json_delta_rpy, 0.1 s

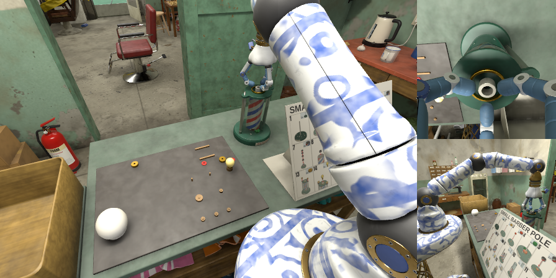R 566 -304 224, -1 0 -100, -76 -65 1, 29, tips 0 -23 132, 19 12 133, -19 12 133. Base. Camera 113 249 589, 61 -44 -66, -59 -80 -1

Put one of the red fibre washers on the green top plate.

{"arm": {"position": {"x": -0.8, "y": -0.2, "z": 1.2}}}
